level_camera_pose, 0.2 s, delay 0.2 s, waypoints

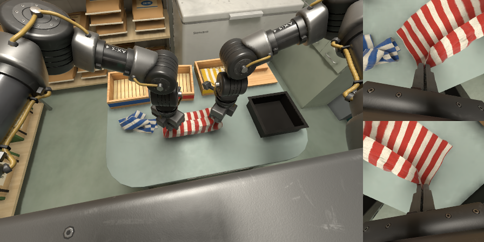R 146 583 337, 0 100 0, 55 0 83, 2. L -47 583 301, 0 100 0, 82 0 -57, 3. Camera 682, 0 87 49, 100 0 0
R537646334500600500555500583002 L488646325500600500582500443003

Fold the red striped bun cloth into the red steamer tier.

R535648340500600500555500583000 L487648331500600500582500443000
